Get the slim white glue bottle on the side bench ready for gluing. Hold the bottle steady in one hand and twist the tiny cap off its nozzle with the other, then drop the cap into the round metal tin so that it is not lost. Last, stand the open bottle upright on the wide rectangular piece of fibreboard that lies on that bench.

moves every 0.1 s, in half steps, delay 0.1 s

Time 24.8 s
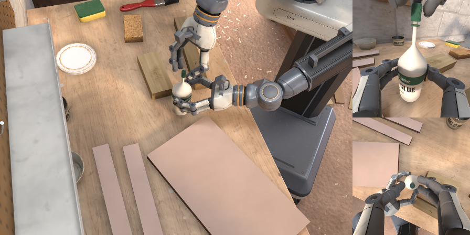C558 R511679395474594476431500573025t500479646i512520647m488520647e545629426 L510705396404521518519500598044t500532645i512472646m488470646e591684395

R500512502
R500506502500496500500
R502500502500498500500
hold
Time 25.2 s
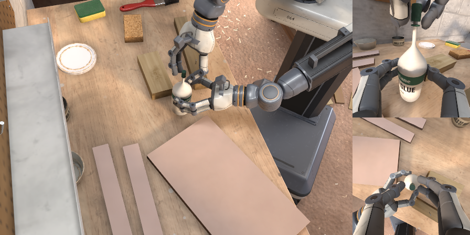C558 R511682395476594476428500570025t500479646i512520647m488520647e544630427 L510705395404521518519500598044t500532645i512472646m488470646e591684395

hold
R504498498t500505500i500495500m500496500
R506500498t500506500i500494500m500495500
R506500498t500506500i500494500m500495500
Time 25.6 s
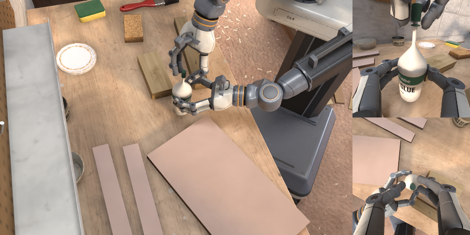C558 R512682395476594476428500570021t500481646i512518647m488519647e544630426 L510705395404521518519500598044t500532645i512472646m488470646e591684395

Rt500506500i500494500m500495500
Rt500506500i500494500m500495500
Rt500506500i500494500m500495500
Rt500506500i500494500m500500499
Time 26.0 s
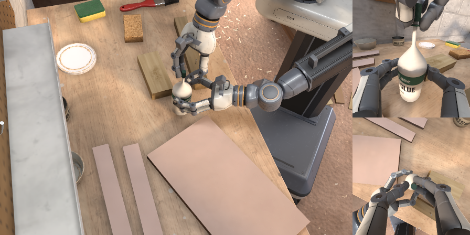C558 R512682395476594476429500570006t500489646i512510647m488514647e545630426 L510705395404521518519500598044t500532645i512472646m488470646e591684395

Rt500506499i500494499m500501499
Rt500508496i500494497m500492497
Rt500514491i500489494m500484494
Rt500513492i500491495
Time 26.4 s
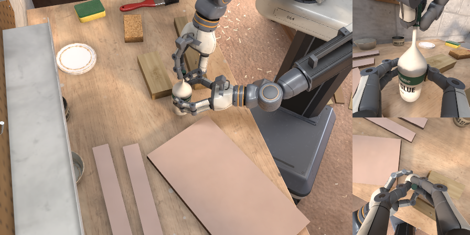C558 R512682395476594476429500570000t500494645i512505646m488513646e545630426 L510705395404521518519500598044t500532645i512472646m488470646e591684395

Rt500515491i500490495m500484494
Rt500518490i500489495m500482493
Rt500519489i500488494m500481492
hold
Rt500519489i500488494
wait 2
R502492502
R502490502
hold
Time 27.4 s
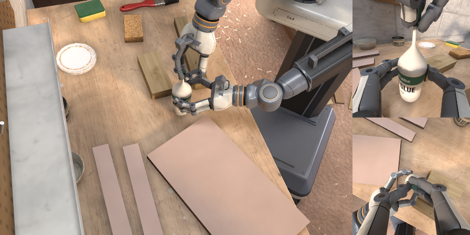C558 R512682395476594476428500570000t500495644i512503644m488511646e545630426 L510705395404521518519500598044t500532645i512472646m488470646e591684395

Rt500522486i500486492m500479490
Rt500525483i500483490m500477488
Rt500527481i500481489m500475487
R500492504498492502500
R498492508494480504500t500526482i500483490m500474486
R496492504492464514500i500486492m500473486
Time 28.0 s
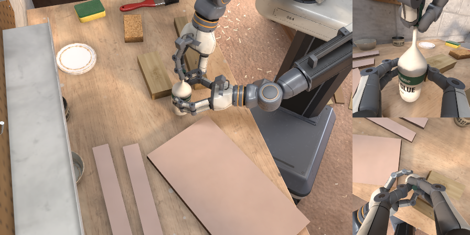C558 R512682395477594474426500567000t500496643i512499643m488512647e544631428 L510705395404521518519500598044t500533645i512472646m488470646e591684395

R496492496490448526500
R498492490488436534500i500488493
R504492494490428536500
R508492502496418530500t500525484i500486492m500473486
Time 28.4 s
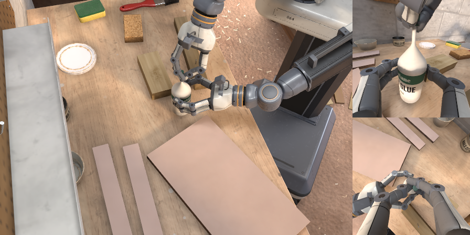C558 R511683394474588459407488535000t500496643i512498642m488512647e546634435 L510705395404521518518500598044t500532645i512471646m488470646e590684395

R508492512506410520500
R504490514508426510500t500524484i500488492m500471484
R504490508504460504500
R504490504
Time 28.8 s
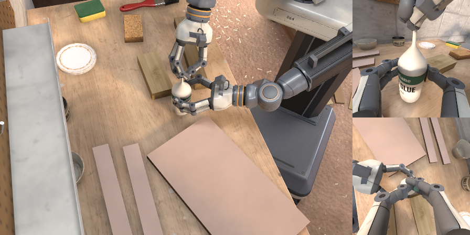C558 R512683395487587452404477485000t500497643i512497642m488512647e541635439 L510705395404521518518500598044t500533645i512472646m488470646e591684395

hold
L502504500
Rt500512493i500494496m500484493
Rt500501500i500499500m500499500
Rt500499500i500501500m500501500
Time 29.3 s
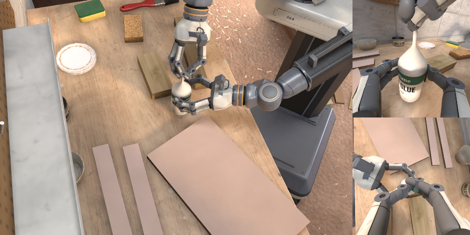C558 R512683395489587451405477480000t500497643i512497642m488513648e540634439 L510705396404521518519500598044t500533645i512472646m488470646e590684395

Rt500498500i500503500m500502499
Rt500497499i500504500m500502499
Rt500492500i500513502m500505498
Rt500489501i500516503m500505498
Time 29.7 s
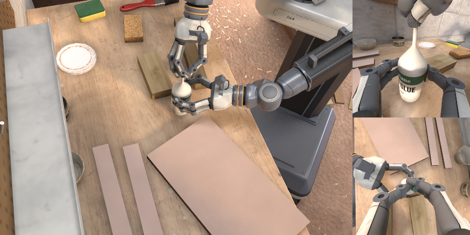C558 R512682396489587451405477480000t500494643i512498641m488518648e540634439 L510705395404521518519500598044t500533645i512472646m488470646e590684395

Rt500489503i500516505m500503499
Ri500511503m500499500
Ri500506502m500497500
R500498500502502498500t500498500
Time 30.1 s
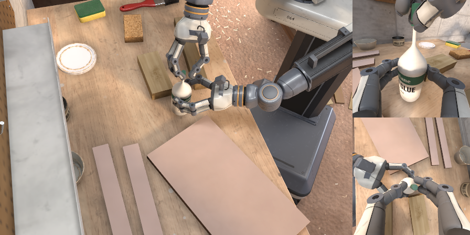C558 R512682396489587451405477480018t500482645i512515646m488520647e540634439 L510705395404521518519500598044t500533645i512472646m488470646e590684395

R500496500504506492500
R500494500506510488500i500501500
R498494500508512484500
R498494500510514482500
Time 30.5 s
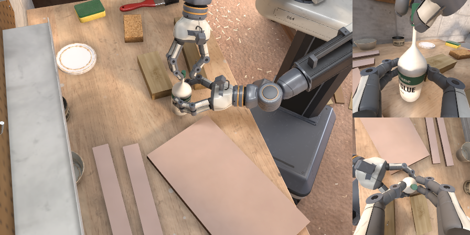C558 R512681396491588454403482483020t500481645i512517646m488518646e538633438 L510705395404521518519500598044t500533645i512472646m488470646e590684395

R498494500510516480500
R500494500508514482500
R500496502506510486500
R500496502504506492500
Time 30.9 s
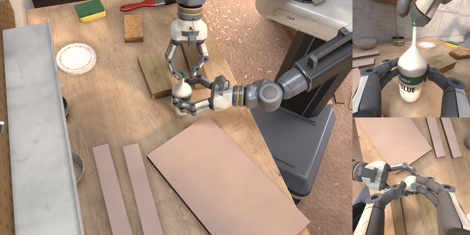C558 R512681396499592460400496493020t500481645i512518646m488518646e533630434 L510705395404521518519500598044t500533645i512472646m488470646e590684395

hold
hold
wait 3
R502502500
hold
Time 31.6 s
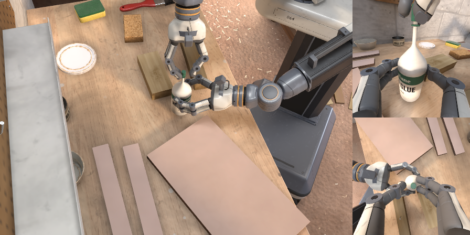C558 R512681396501592461400500496020t500481645i512518646m488518646e531630433 L510705395404521518519500598044t500533645i512472646m488470646e590684395

hold
hold
R500498500494500500500t500504500i500496500m500495500
R500498502488500498500
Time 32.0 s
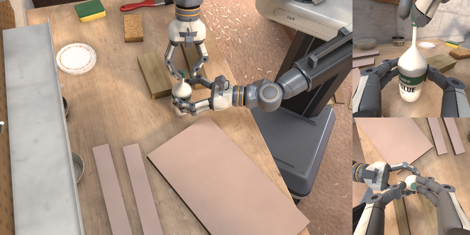C558 R512681396501592461400500496020t500481645i512518646m488518646e532630433 L510705395404521518519500598044t500533645i512472646m488470646e590684395

R500498504488500498500t500504500i500496500m500495500
R500498502490500500500t500504500i500496500m500495500
R502498500494500500500t500504500i500496500m500495500
Rt500504500i500496500m500499500
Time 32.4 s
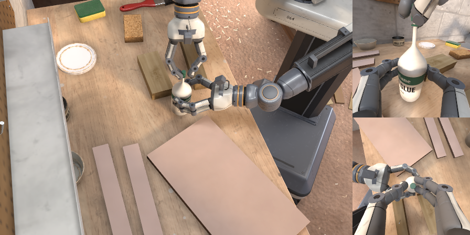C558 R511681396502589454400500495011t500486645i512513646m488514647e531632437 L510705395404521518519500598044t500532645i512472646m488470646e591684395

Rt500504500i500496500m500500499
Rt500504500i500496500m500500499
Rt500504500i500496500
R502498500498500500500t500499500i500496500
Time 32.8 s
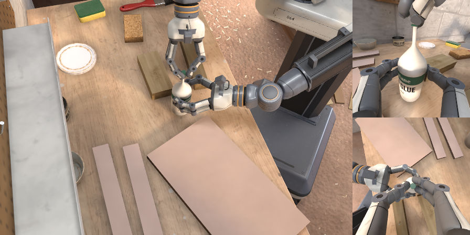C558 R512681396502588453400500496004t500490645i512508646m488514647e532632437 L510705395404521518519500598044t500532645i512472646m488470646e591684395

R502498502494498500500t500506497i500496498m500494498
R500500502490496500500t500518490i500488493m500484493
R500500502486494498500t500528482i500480488m500476488
R500498504486492498500t500523487i500485492m500479491
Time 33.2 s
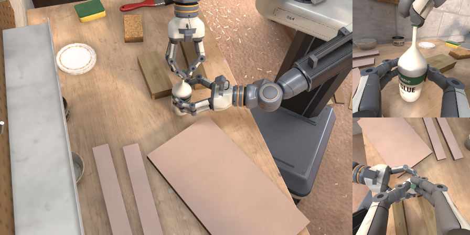C558 R512681396503586449400500494000t500493644i512504645m488513646e531634440 L510705395404521518519500598044t500533645i512472646m488470646e590684395

R500498504484490498500t500520488i500490495m500482492
R500498502482490498500t500522486i500490495m500479490
R500500504482488496500t500525484i500489494m500476489
R500500504484488496500t500528481i500486492m500474487
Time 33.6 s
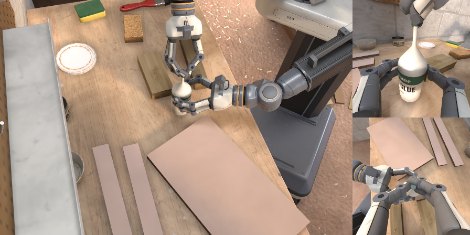C558 R512681396507581441401500488000t500493644i512502644m488513646e529636444 L510705396404521518519500598044t500533645i512472646m488470646e590684395

R500500502490492498500
hold
Ri500488493
R502500500498500498500
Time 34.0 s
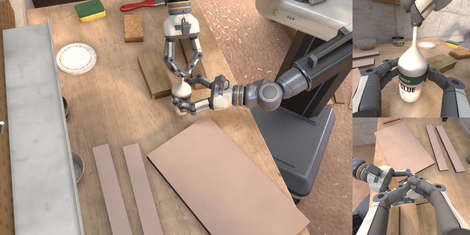C558 R511681397511576436402499482000t500493644i512500643m488513645e527638446 L510705396404521518519500598044t500533645i512472646m488470646e590684395

hold
hold
R500498502502482500500
R498498502504464500500
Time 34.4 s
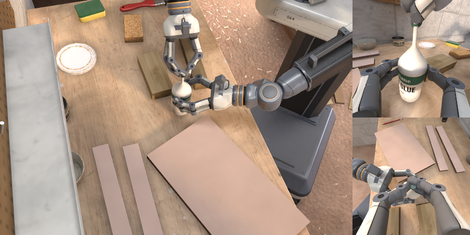C558 R512681397512576436402500481000t500493644i512501643m488513645e527638446 L510705396404521518519500598044t500533645i512472646m488470646e590684395

R494500502504452500500
R496498502500450500500t500524485i500492496m500478491
R498498502500466498500t500523486m500481493
R500498502500486498500t500526484i500490495m500477491
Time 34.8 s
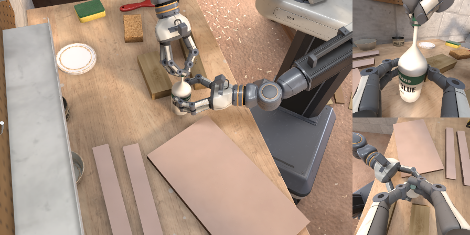C558 R511681397531578445413499450000t500493644i512501644m488513645e516637442 L510705396404521518519500598044t500533645i512472646m488471646e590684395

Rt500528480i500488493m500474488
Lt500467488i500527491
R500498500498496500500
R498500498498472498500t500528481i500490495
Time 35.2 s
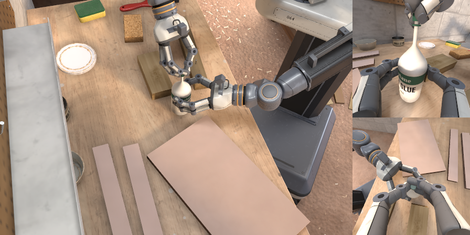C558 R511681397533578446415500448000t500494644i512500643m488513645e514637441 L510705396404521518519501598044t500533645i512472646m488471646e590684396

R496500498500446498500
R494498498500442498500
R496500498500454498500m500476490
R500500498500474498500
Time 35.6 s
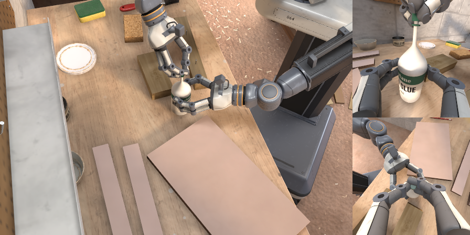C558 R510681397548578459436500423000t500493644i512500644m488512644e504637434 L510705396404521518518500598044t500533645i512472646m488471646e590684395

hold
hold
hold
Rt500529480i500494497m500474489 L504502498500514500500
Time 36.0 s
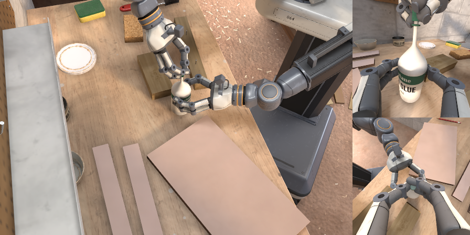C558 R510681397552577463442500419000t500493644i512497642m488513645e501637431 L510705396404521518518500598044t500533645i512472646m488471646e590684396

R502500500498500498500 L504502498500528500500
R502500500498500496500 L502502496502542500500
R502500500498500496500 L502502498502548500500
R502502498498500496500i500495498m500476490 L502502496500554500500
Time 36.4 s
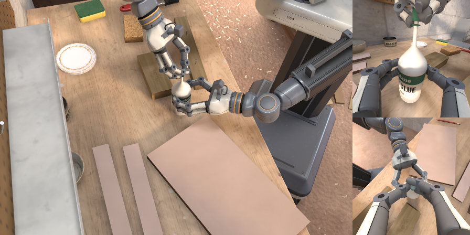C558 R510681397552576462442500419000t500493644i512498643m488513644e501638431 L510705395411521541542500591044t500533645i512472646m488470646e585685383

R504502498498500496500 L502502498500556500500
L502502498500550500500
R504502500498498496500t500529479m500474489 L502502498500540500500
L504502500500524500500
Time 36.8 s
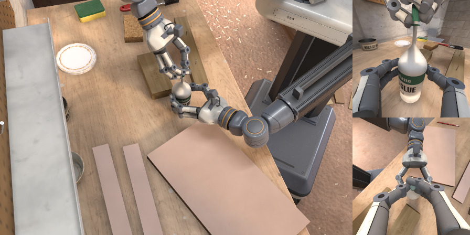C558 R511681397553575461442499419000t500493644i512498643m488513644e501638432 L510705395429521567569500572044t500533645i512472646m488471646e574686368

Ri500496498m500476490
Rt500527480i500488491m500474488
Rt500520486i500484490m500478489
hold
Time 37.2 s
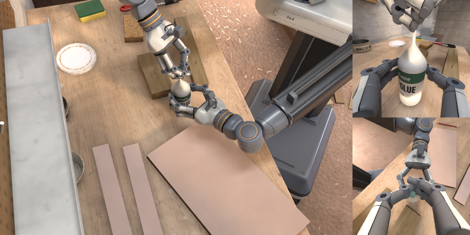C558 R511682397555574461443500418000t500502640i512498642m488506644e501639431 L510705396432521570572500569044t500533645i512471647m488471646e572686367

Rm500481490
Rt500519487
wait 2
R502494500502502502500t500516490i500488494m500485493
R504492500504504504500t500506497i500495498m500494498
R506492498504504506500t500499500i500501500m500501500
R508492496506506508500t500487502i500513502m500510500
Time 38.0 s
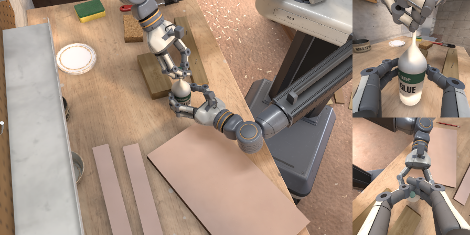C558 R512682396553576462442500419000t500501641i512499643m488508645e502638431 L510705396432521571572500569044t500533645i512472647m488471646e572686367

R506494498508508510500t500480503i500520502m500518500
R504494500508512512500t500480504i500520503m500519500
R502496500510514514500t500486503i500514503m500513501
R500496502512516514500i500507502m500501501
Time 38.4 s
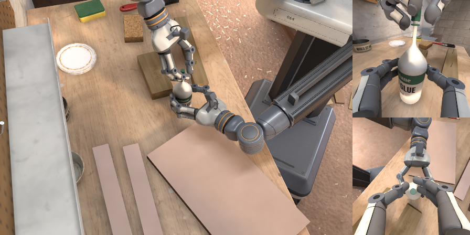C558 R512682396546580463437500422017t500484644i512515645m488522646e506636430 L510705395432521570572500569044t500533645i512472646m488471646e572686366

R498496504512518514500t500497501m500496501
R498496504512520514500
Rm500497500
R500498502t500499500
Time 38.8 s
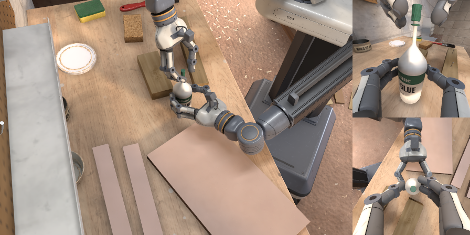C558 R512681396532588466427500432027t500478645i512521647m488523647e514632430 L510705395432521570572500569044t500533645i512472646m488471646e572686366

R500498502
hold
R502498500500502500500
R502498500502512502500 L500502502500492500500
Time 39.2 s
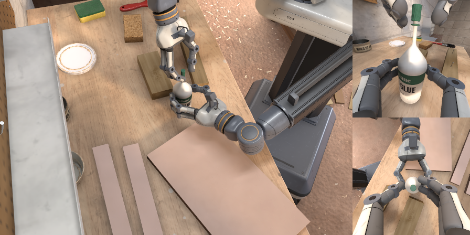C558 R512681397532588466427500432028t500477645i512521647m488522647e514632430 L510705395432521570572500569044t500533645i512472646m488471646e572686366

R504498500504526504500 L502502504500482500500
R506496500508544506500 L502502506500468500500
R506496500512560508500 L502502506502456502500
R504496500514572508500 L502502506502446504500
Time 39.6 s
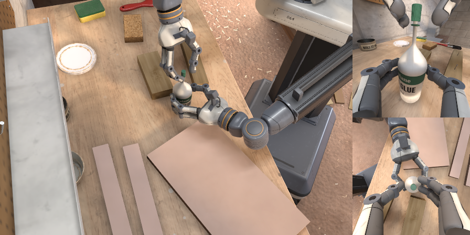C558 R512681396524590463416500446028t500477645i512521647m488522647e519631431 L510705395424521562563500578044t500533645i512472646m488471646e577686371

R504496498514574506500 L504502506500444504500
R504498498512566504500 L504502504500450502500
R504498498510552502500 L504502502500460502500
R502498500506534500500 L502502502500474502500
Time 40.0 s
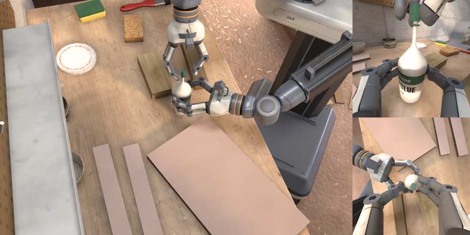C558 R512681396500594467400500498028t500477645i512521647m488522647e532629430 L510705396406518528528500596044t500533645i512472646m488471646e590687392

R502496500504518500500 L502502502500486500500
R502498500502508500500 Lt500467487i500528490m500526492
hold
R500498500 L502502500500498500500
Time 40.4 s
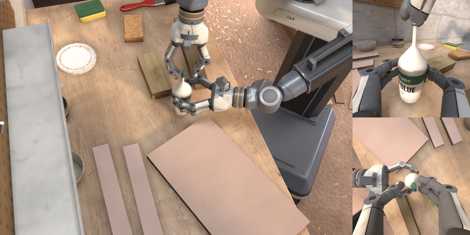C558 R512681396497595469401500511028t500477645i512521647m488522647e534629429 L510705396403517519519500598044t500533645i512472646m488471646e591686395

hold
hold
Rt500508500i500492500m500491500
Rt500521497i500481495m500488501
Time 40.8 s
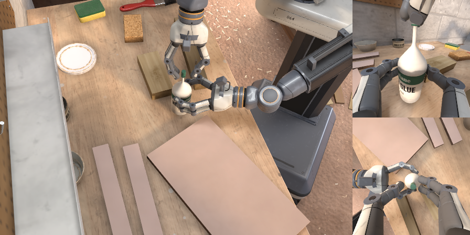C558 R512681396497595469401500511025t500478645i512520647m488521647e534629429 L510705396403517519519500598044t500533645i512472646m488470646e591686395

Rt500520496i500481494m500487500
Ri500485494
Rt500509497i500490496m500491498
Rt500513494i500487494m500487496
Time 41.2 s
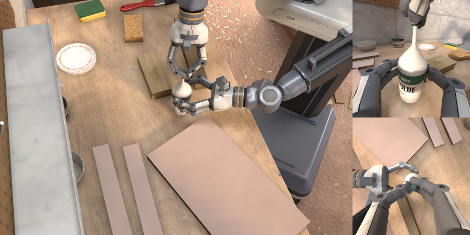C558 R512681396497595469401500511000t500492644i512504642m488513648e534629429 L510705396403517519519500598044t500533645i512472646m488470646e591686395

Ri500485492m500483494
Ri500485491m500480492
Rm500479490
Ri500491494m500478490
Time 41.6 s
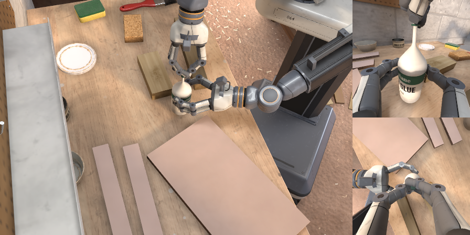C558 R512681396496595470401500511000t500492645i512495639m488511648e534629429 L510705396403517518519500598044t500533645i512472646m488470646e591686395

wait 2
R500500500502492500500
R500502500502486500500
R498504498502478500500
R498504498500470498500
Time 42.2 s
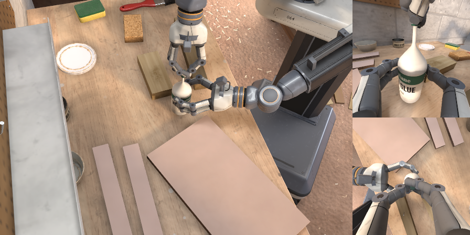C558 R511681396499596471400499501000t500491645i512495639m488510648e532629428 L510705396403517518519500598044t500533645i512472646m488470646e591687395

R496506498496462498500
R496508498492456498500
R498508498490452496500i500506502m500499499
R498510496490454496500i500511504m500499499
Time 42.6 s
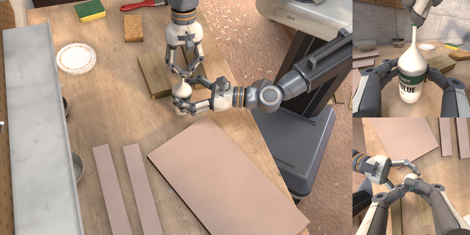C558 R511681396509594468404500472000t500490645i512495639m488510647e526629429 L510705396403517518519500598044t500532645i512472646m488470646e591687395

R498510496492472498500i500514505m500497499
R498508498496488498500i500514505m500492498
Ri500503502m500486496
Ri500494498m500482494
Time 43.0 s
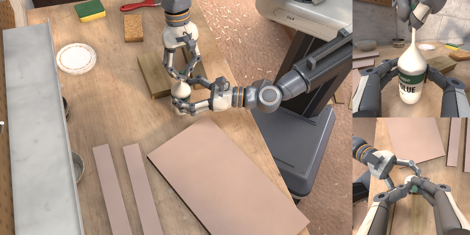C558 R511683396515593467409500459000t500495643i512509644m488513648e523631429 L510705395403517518519499598044t500532645i512471647m488470646e590686395

R500500498i500491497m500481493
Rm500479491
Ri500495498m500478489
hold
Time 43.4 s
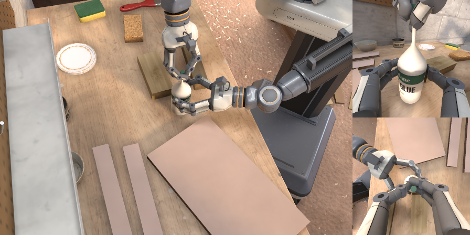C558 R511683395515593467409500459000t500493644i512502642m488511648e523631429 L510705395403517518519499598044t500532645i512472647m488470646e591686395

Rm500479489
Rm500479489
R500496500500492500500m500479489
R500492502500482500500
R500490502498470498500
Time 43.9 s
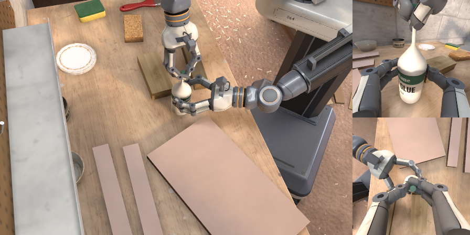C558 R511683396516593468410500456000t500492644i512501641m488510647e522631429 L510705395403517518519499598044t500532645i512472647m488470646e591686395

R500488504494460496500
R498488504490454494500
R498488504490452492500
R500488504492462494500
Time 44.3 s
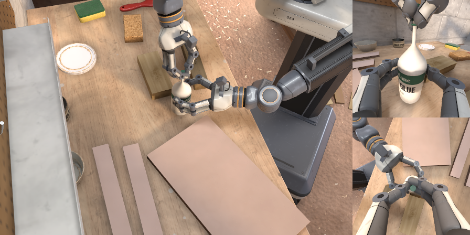C558 R511682396528591470427500432000t500492644i512501641m488510647e514631427 L510705395403517518519500598044t500532645i512472647m488470646e591686395

R500490502494476496500i500497498
R500490502498488498500i500495497
hold
R502490502i500499499m500498499
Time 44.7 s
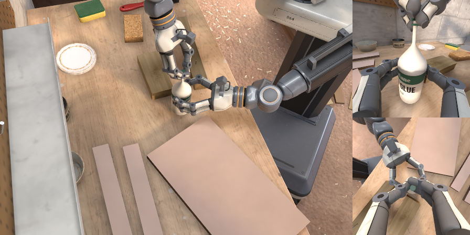C558 R511682396536589472438500421000t500492645i512500641m488510647e511632426 L510705396403517518519500598044t500532645i512472647m488470646e591686395

Rm500496499
Rt500510495m500495498
R500494502500500502500t500502499m500495498
R500498502502500504500t500497501i500499500m500497499
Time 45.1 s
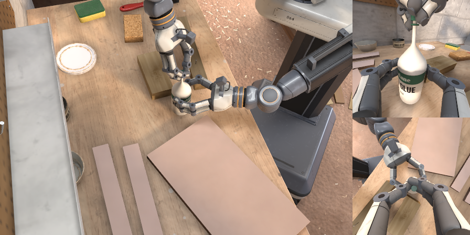C558 R511682396536589472438500421000t500494644i512501641m488514649e511631426 L510705395403517518519500598044t500532645i512472647m488470646e591686395

R502498502504506506500t500496500i500501500m500498498
R502498504506516506500t500496500i500503500m500500498
R504496504508536510500t500495500i500505501m500502499
R504494502512556512500t500491501i500515504m500507499
